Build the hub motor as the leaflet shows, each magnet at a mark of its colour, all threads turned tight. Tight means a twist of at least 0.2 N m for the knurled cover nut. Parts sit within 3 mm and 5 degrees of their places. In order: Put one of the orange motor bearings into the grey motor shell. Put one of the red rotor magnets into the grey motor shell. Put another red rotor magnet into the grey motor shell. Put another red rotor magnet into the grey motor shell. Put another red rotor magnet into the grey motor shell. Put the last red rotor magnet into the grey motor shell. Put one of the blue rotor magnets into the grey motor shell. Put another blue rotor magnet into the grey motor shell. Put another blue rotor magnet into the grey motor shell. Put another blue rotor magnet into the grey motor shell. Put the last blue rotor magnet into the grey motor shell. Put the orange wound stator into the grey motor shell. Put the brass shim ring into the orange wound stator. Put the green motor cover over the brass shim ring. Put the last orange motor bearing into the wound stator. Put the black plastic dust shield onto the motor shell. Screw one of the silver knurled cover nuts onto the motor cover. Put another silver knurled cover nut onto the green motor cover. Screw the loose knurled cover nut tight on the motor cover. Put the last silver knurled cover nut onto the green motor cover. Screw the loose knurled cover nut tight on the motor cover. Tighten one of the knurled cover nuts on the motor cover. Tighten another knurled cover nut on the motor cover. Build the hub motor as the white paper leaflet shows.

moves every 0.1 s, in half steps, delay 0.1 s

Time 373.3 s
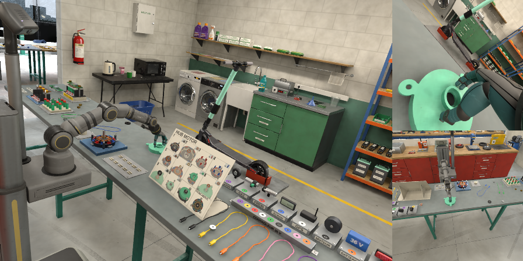C520 R466687665500600500566500576060t513503605i518576605m504576605e403616586

Rt500503500i500498500m500497500
Rt500505500i500496500m500495500
Ri500496500m500495500
Rt500505500i500496500m500495500
Rt500504500i500495500m500495500
Rt500504500m500495500
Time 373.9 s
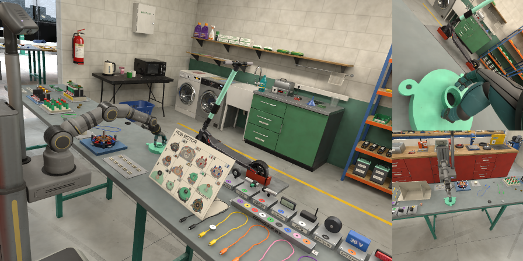C520 R466687665500600500566500576049t513508605i518571605m504570605e403616586

Rt500504500i500495500m500495500
Rt500504500i500495500m500495500
Rt500499500i500495500m500500499
R500500498t501511499i500493499m500496499
Rt502525495i499486497m500492498
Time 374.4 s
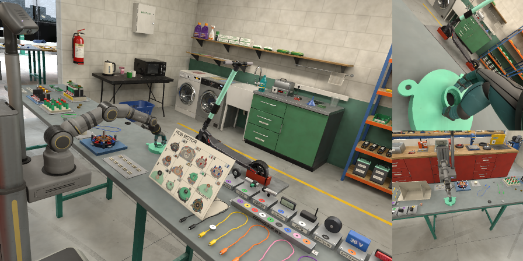C520 R466687665500600500566500576041t513511605i518565605m504565605e403616586

Rt503535490i499480495m500488497
hold
R502496498t501527493i500482496
R502490500t501524494i500484497m501490498
R502470500
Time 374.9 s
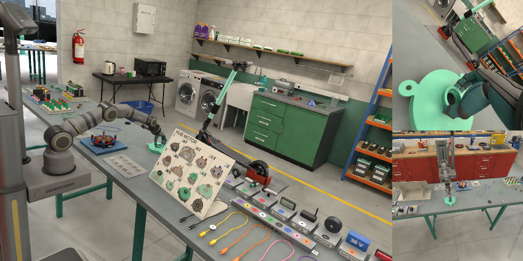C520 R466687665500600500566500576039t513513605i518564605m503565605e403616585

R500442500
R500416500t501528492i499482495m500489497
R500396498t502531491i499480495m500488497
R500388498t503534489i499478494m500486496
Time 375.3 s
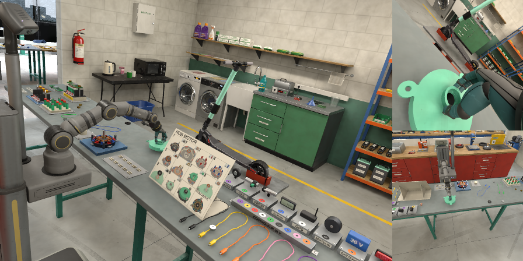C520 R466677665500600500566500576039t512513605i518564605m503565605e402612584

R496386498
R478392495
R452402492
R413426485
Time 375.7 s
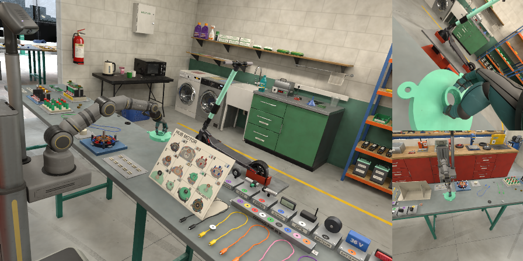C520 R464661664500600500566500576039t512513605i519564605m503565605e399606582

R377452480
R351476474
R337490472
R333496471498498502500
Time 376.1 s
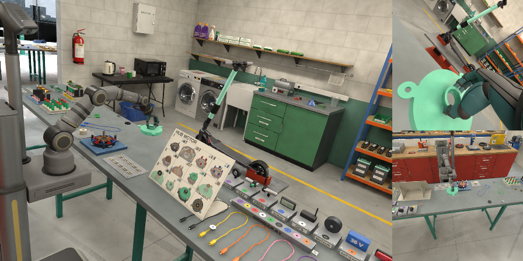C520 R444656662501600501566499576039t512513605i519564605m503565605e386592576

R333498469
R333498469
R331498471
R331498471
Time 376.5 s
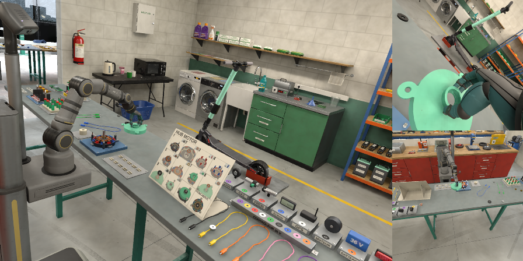C520 R419656657500600500565500576039t512513605i519564605m503565605e373583568

R331498471
R333498471500498500500
R339498472
R361498477
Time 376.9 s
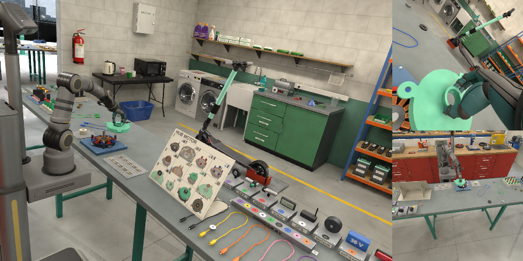C520 R394656653501600500564500576039t512513605i519564605m503565605e364579560

R391498480
R431496488
hold
R486496497
